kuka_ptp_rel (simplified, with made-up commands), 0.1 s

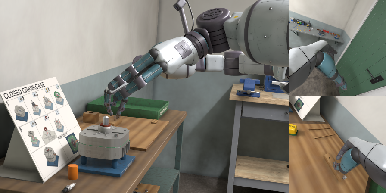R joints 106 61 -84 77 98 -50 -20, 852 -452 935, 0 0 -100, 86 51 0, 5, tips 22 40 153, 24 76 154, 8 54 91. L joints 78 114 -41 138 49 -78 153, 533 590 1235, 79 4 -61, 8 -100 4, 119, tips 21 14 152, 30 -130 154, 6 -130 154. Torso joints 439. Base. Camera 272 1553 1380, 21 -96 -17, -97 -23 7

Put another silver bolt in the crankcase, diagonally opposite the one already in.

R: PTP_REL {A1 0.03, A2 -0.11, A3 -0.49, A4 -0.28, A5 0.32, A6 0.42, A7 -0.31}
R: GRIP(8.7)
